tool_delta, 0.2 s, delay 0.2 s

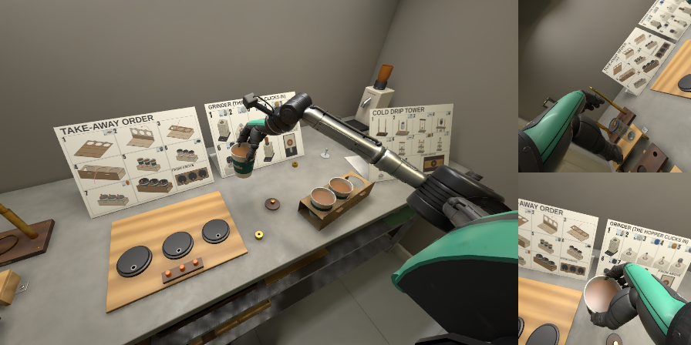R -32 351 517, -40 91 -13, -30 0 96, 69, tips 15 9 124, 21 94 125, 4 92 125, -12 88 122, -28 89 109. L -534 330 80, -23 88 41, 6 43 -90, 96, tips 15 10 124, 21 -104 125, 4 -104 125, -12 -105 122, -28 -102 104. Base. Head -26 36. Camera 575, 2 64 77, 100 -4 0

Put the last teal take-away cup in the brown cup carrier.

R413494440496499509485t501524497i500482501m501492500r500500500l500500500 L500500500t500500500i500500500m500500500r500500500l500499499 E500500
